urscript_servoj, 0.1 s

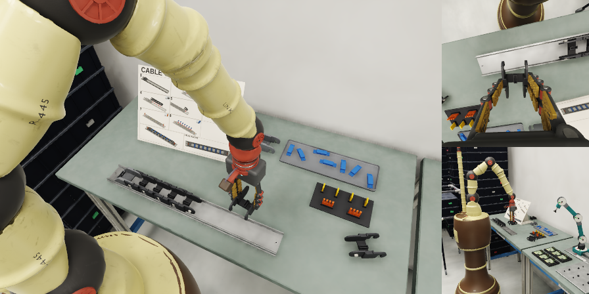R joints 20 3 42 110 -1 25 -10, 422 -143 115, 0 -1 -100, 16 99 -1, 57. Torso joints 313. Base. Camera 37 -313 824, 56 35 -75, 45 -89 -8
servoj([0.3501, 0.0439, 0.7288, 1.9224, -0.0100, 0.4373, -0.1808])
rq_move(145)
set_torso([0.313])
set_base([0.000, 0.000, 0.0000])

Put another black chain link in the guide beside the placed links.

servoj([0.3004, 0.0139, 0.7357, 1.9593, 0.0071, 0.4281, 0.1618])
rq_move(168)
